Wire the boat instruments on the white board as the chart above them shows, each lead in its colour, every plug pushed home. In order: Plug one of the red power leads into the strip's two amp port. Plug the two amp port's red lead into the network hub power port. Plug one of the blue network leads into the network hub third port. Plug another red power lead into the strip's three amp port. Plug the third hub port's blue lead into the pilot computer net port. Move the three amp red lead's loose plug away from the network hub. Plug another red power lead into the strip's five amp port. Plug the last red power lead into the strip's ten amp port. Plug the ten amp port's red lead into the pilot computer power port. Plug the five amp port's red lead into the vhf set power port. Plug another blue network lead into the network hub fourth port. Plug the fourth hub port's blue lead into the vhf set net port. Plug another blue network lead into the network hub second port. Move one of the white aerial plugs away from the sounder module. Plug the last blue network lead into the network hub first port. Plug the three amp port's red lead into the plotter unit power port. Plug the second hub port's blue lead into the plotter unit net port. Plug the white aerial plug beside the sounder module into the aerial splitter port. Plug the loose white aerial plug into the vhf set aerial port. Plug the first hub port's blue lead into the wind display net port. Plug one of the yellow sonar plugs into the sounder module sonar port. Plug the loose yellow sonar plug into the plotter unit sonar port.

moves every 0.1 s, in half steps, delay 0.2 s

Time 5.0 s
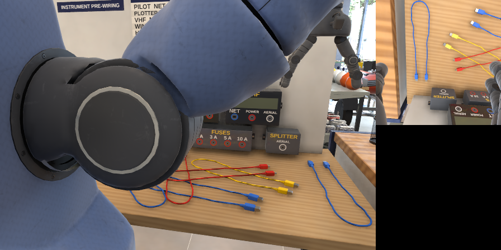C517 R589525434500600500402500519152t500408677i515590678m485590678e586424323

R498496498
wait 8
R496498498t500501500i500499500m500499500
R496502498t500509500i500491500m500491500
R498504498t500512500i500488500m500488500
R498502498t500511500i500489500m500489500
Rt500508499i500490499m500490499
Rt500507499i500489499m500489499
Rt500506500i500489500m500489500
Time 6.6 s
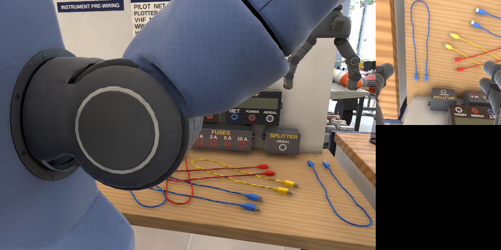C517 R589526434500600500402500519136t500420677i515578679m485578679e586425323

Rt500506500i500488500m500488500
Rt500507500i500488500m500488500
R496496496t500508500i500488500m500488500
R494494497t500508500i500488500m500488500
Rt500509500i500488499m500488499
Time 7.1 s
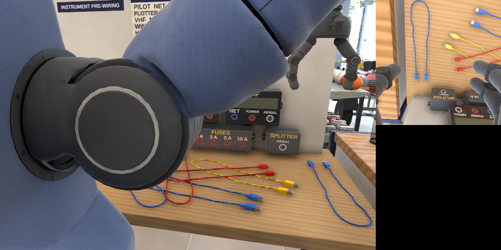C517 R589526434500600500402500519109t500430677i515561678m485561678e586425323

Rt500509500i500488494m500488494
Rt500510500i500488488m500488488
Rt500510500i500487484m500487484
Rt500510499i500489488m500489488
Rt500512491i500490493m500490493
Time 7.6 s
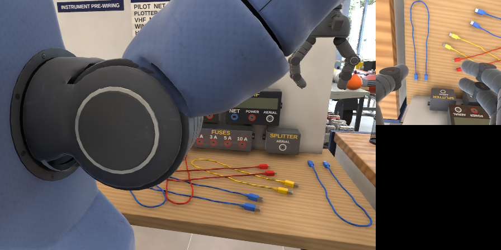C517 R588525434500600500402500519076t500443677i515542672m485542672e586424323

R498498498t500512487i500490498m500490498e510500501
Rt500512484i500494499m500494499e514494503
Rt500511489i500495500m500495500e516490505
Rt500509494i500497500m500497500e518490504
Rt500507498i500497500m500497500e520488504
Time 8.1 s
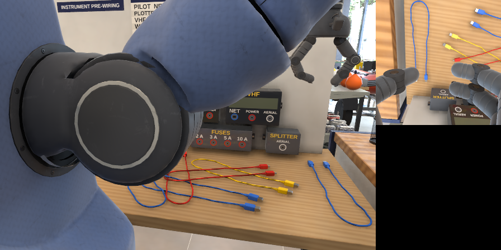C517 R588525434500600500402500519041t500462664i515526660m485526660e587423323

Rt500505500e523486506
Rt500506501e523484506
Rt500505499i500498499m500498499e521482506
Rt500502500i500500501m500500501e521484506
Rt500502499i500498499m500498499e518486504
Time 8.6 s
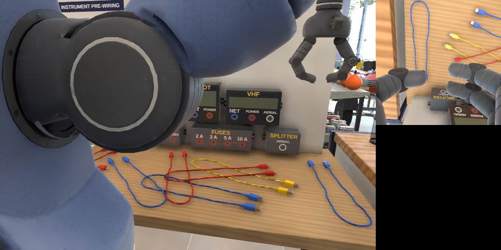C517 R588525434500600499402500519027t500473658i515523660m485523660e591418325

Rt500500501i500501500m500501500e514490505
R498496498e512494503
R496494498e510498503
hold
hold
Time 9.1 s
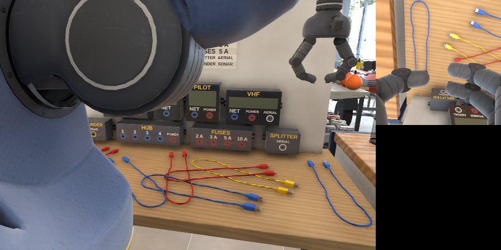C517 R588526434500600499402500519024t500476659i515522660m485522660e594414326

R498496498
hold
hold
hold
B497506498
B492518495
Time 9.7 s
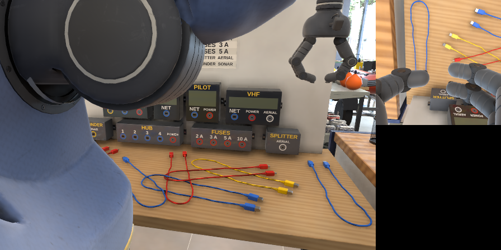C517 R588525434500600500402500519024t500476659i515523660m485523660e595413326

B486531492
B481542489
B477550487
B475554485
B475554485
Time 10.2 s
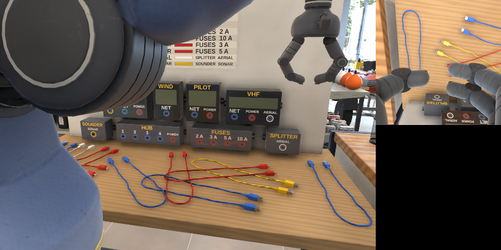C517 R576525425500600500402500521024t500476659i515523660m485523660e582413319

B477551486
B481544488
B485533491
B491519495
hold
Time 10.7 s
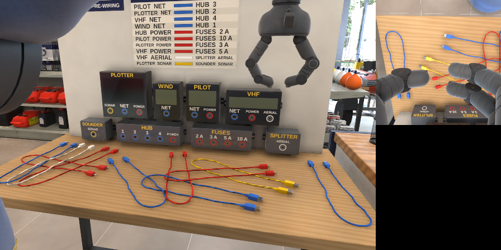C517 R553525411500600500403501526024t500476659i515523660m485523660e553413305

hold
hold
hold
hold
R494494497
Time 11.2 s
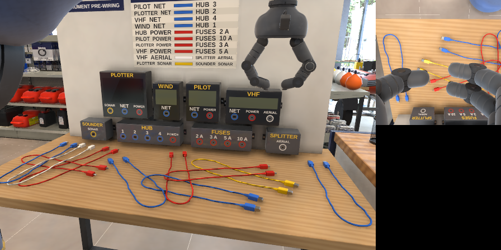C517 R552526410500600499404500527024t500476659i515523660m485523660e548414302

hold
R502502498
R502500496
R501498492
R503496490502502502500
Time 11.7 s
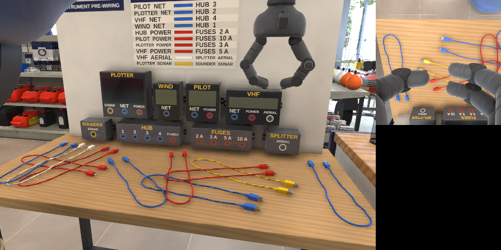C517 R551526410500600500404500527024t500476659i515523660m485523660e548414302

R503498490
R507500489
R507502489500502500500
R509502487502502502500
R511504483502502502500
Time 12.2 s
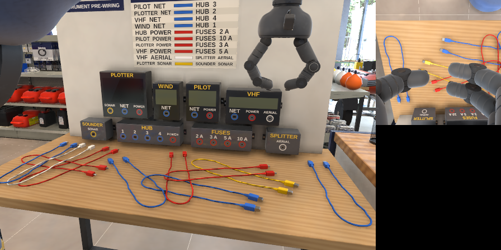C517 R553526407499600501404499528024t500476659i515523660m485523660e549415299

R510504481502502502500
R510504481502502502500e508514481
R510506479502502502500
R512508479502502502500
R512510479502502504500
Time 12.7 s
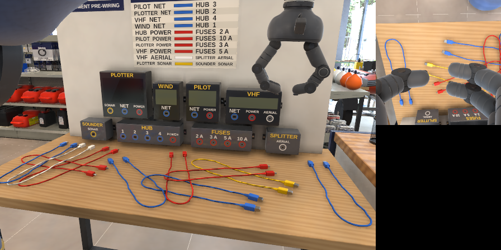C517 R557528403497600503405496530024t500476659i515523660m485523660e552419293

R512512479502502504500
R512514477502502504500
R512514477502502504500
R510516477502502504500
R510518477502502504500
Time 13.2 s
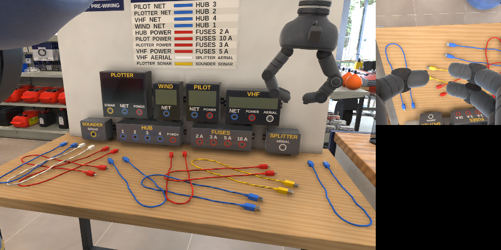C517 R560532398493600505405492531024t500476659i515523660m485523660e555425286

R508520477502502504500
R508522477502500504500
R506524479503500506500
R504526480503500506500
R502528482503500506500e516546475
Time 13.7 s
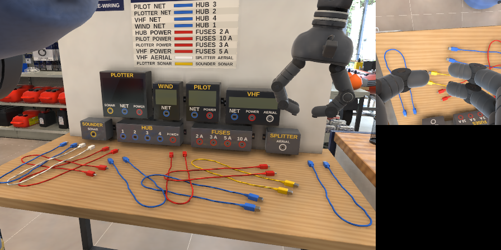C517 R563538392489599508406487532024t500476659i515523660m485523660e558434278

R500530482503500506500e518554476
R499532484503500508500e520558478
R497532486505498508500e516552480
R495534490505498506500e517552482
R493536493503498506500e517552486
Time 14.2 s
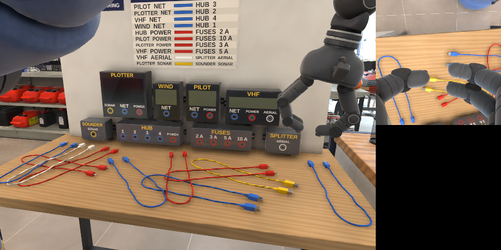C517 R564547388482598511407480531024t500476659i515523660m485523660e562446271

R493536495503498506500e517556490
R492536497503500506500e517558490
R488534501505500506500e515558493
R488534505505498506500e516558497
R487534509505498506500e514556501
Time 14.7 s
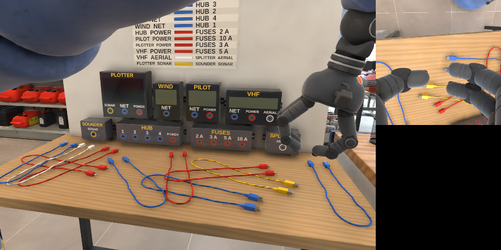C517 R563558386476596514408473530024t500476659i515523660m485523660e566460267

R487532513e514552505
R485532515504500504500e513552507
R483530518504500504500e513554507
R484530522504500504500e513554511
R484528523504498504500e513554515
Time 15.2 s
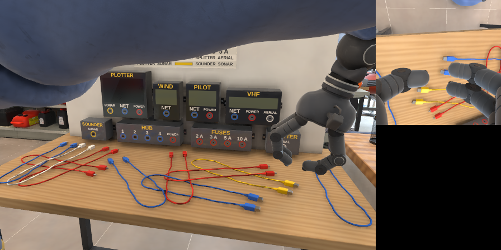C517 R560567390472594517409468528024t500476659i515523660m485523660e569474267

R482526528e514548519
R481526530502500502500e512546523
R479526532502498502500e512546525
R477522534504498502500e510542525
R477520536504498502500e510540527
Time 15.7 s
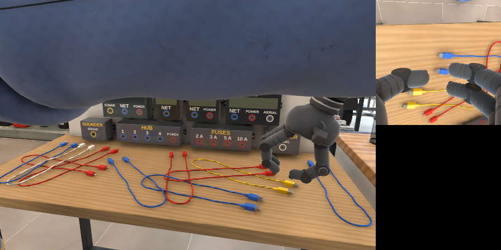C517 R556576397469593519410464526024t500476659i515523660m485523660e573488272

R475518538504496500500
R473516538502496500500
R471514541502496500500
R472512543502494500500
R470512543504494498500
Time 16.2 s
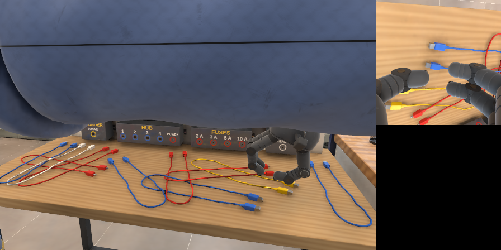C517 R550582408467592521410463522024t500476659i515523660m485523660e576499280

R470510543504494498500
R468506543502494498500
R468504543502494498500e506510548
R467504541502494496500e506490546
R464502543502492496500e504490550
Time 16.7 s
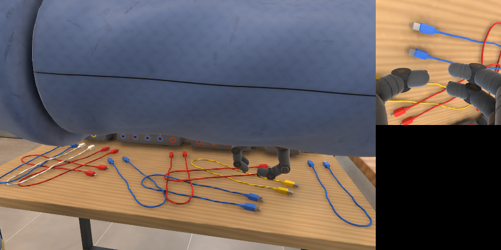C517 R542585420467592520408463516024t500476659i515523660m485523660e578509293

R456504548502490496500e506500564
R454502552501490494500e504498568
R456500546499490494500e501496562
R461496536500492496500e501496552
R464496527500492496500e500496544
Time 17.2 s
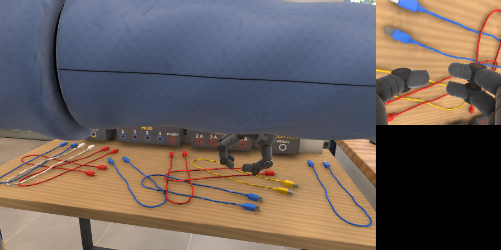C517 R534586431469593519406467509024t500476659i515523660m485523660e579508306

R466496525500492496500e498496540
R468494527499492494500e498490544
R470496525499492494500e498484544
R470494525499492494500e496490541
R472490523499492494500e495486539
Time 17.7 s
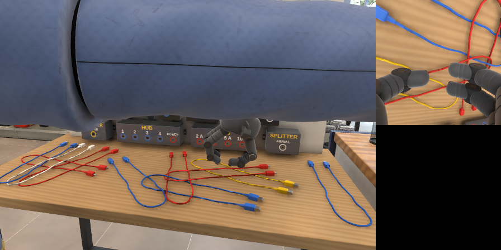C517 R526587438471594516404471502024t500476659i515523660m485523660e578506319

R474494520499494494500e497482538
R476490520499494492500e498480540
R479486518499494492500e497480536
R479488516499492492500e495478535
R481488516499494492500e495476533
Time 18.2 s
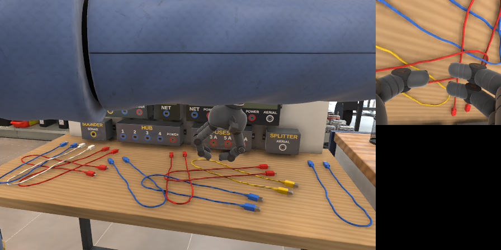C517 R520585445476596513403476496024t500476659i515523660m485523660e577502331

R483488516499494492500e493478533
R487488513499494492500e494478527
R489488511499494492500e494476525
R489486511499496492500e492476527
R489486511499496492500e492478527
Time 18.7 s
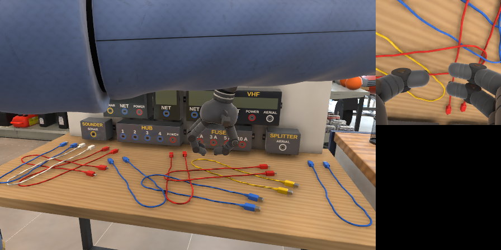C517 R516583449482598512402483491024t500476659i515523660m485523660e576495340

R491488511499496492500e492480525
R493486511499496492500e492476523
R495486508499496492500e494478519
R495488507499496494500e492478519
R495488507499498494500e493478515
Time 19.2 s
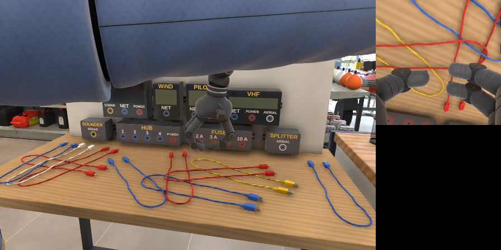C517 R515580452488599510401490487024t500476659i515523660m485523660e573488347

R496488504499498494500e495480510
R498486504501498494500e493480511
R499488506501498494500
R498490504499498494500
R498490502499498494500e495488510
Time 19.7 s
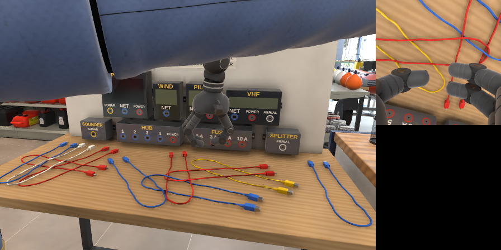C517 R515577454493599510401495485024t500476659i515523660m485523660e571482351

R498490502e495482507
R498490502500498496500
R498492502500498496500
R498492502
R498492500500500498500
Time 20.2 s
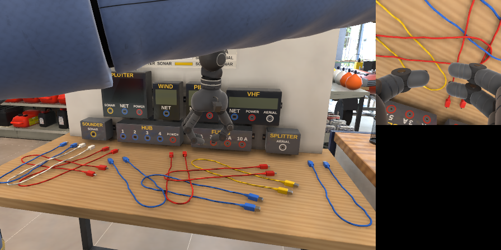C517 R515576455497600509402499483024t500476659i515523660m485523660e570477354

R498492500500500498500
R498494500e498494502
R498496498500500498500
hold
R498498498
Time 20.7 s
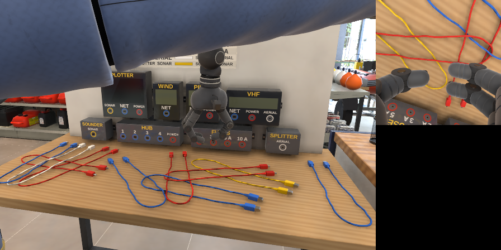C517 R515575456499600509402500483024t500476659i515523660m485523660e569476355

hold
hold
R489500513e493488513
R481504530e483472532
R472506549e470456551
R467510559e465462561
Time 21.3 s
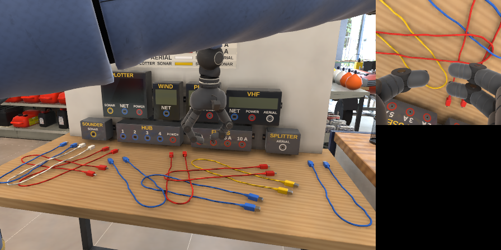C517 R514576457499600509402500483024t500476659i515523660m485523660e568474356

R462514574e462484574
R459518582502500500500e459502582
R457522584e457512584
R457524580e457510578
R462526568e462516568
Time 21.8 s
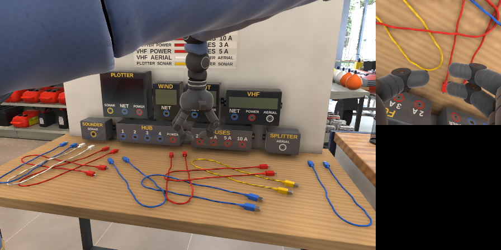C517 R506580476499600509402501483024t500476659i515523660m485523660e559467375

R469522557e469516553
R476522544e476520542
R483518532
R489510515
hold
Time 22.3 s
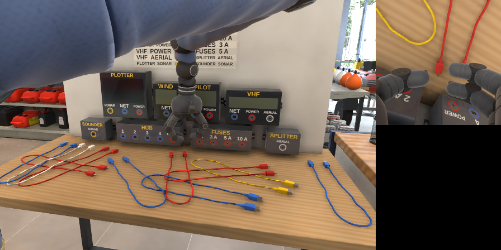C517 R498587493499600509402501482024t500476659i515523660m485523660e548469392

hold
hold
R496514500
R496534500
R496548500500502500500
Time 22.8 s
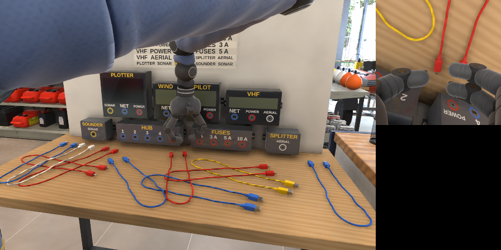C517 R497588494499600510402501483024t500476659i515523660m485523660e547470394

R496550498
R496542498
R498528498
R506514499e500508502
R514504499
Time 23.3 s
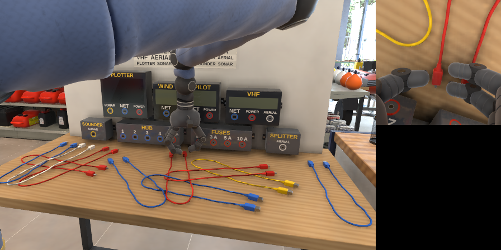C517 R497601494499600509401501483024t500476659i515523660m485523660e547477396

R518498498
R516498501
R508500501
R498502500
R494502499
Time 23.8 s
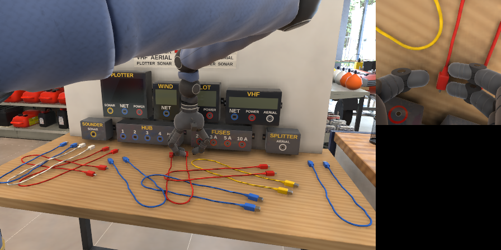C517 R500603494499600510401500483024t500476659i515523660m485523660e548478395

R494502497
hold
R498498498
hold
hold
R494498499500506500500t500505499i500496500m500496500
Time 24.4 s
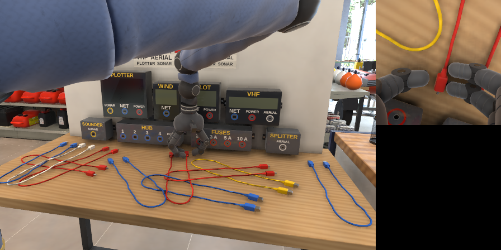C517 R500604494499600510401501483024t500476659i515523660m485523660e548479396

R492500499500512498500t500505499i500495500m500495500
R492500499t500505500
Rt500503500i500495500m500495500
Rt500502500i500495500m500495500
Rt500503500i500495500m500495500
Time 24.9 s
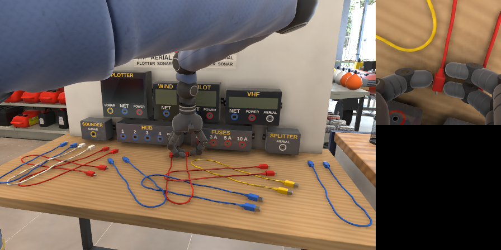C517 R499604494500600510401501489015t500481658i515518660m485518660e547479397

Rt500500501i500495500m500501500
Rt500498500i500495500m500501500
Rt500504497i500497498m500496498
R498498498t500513492i500491494m500488494
Rt500522487i500485490m500481490
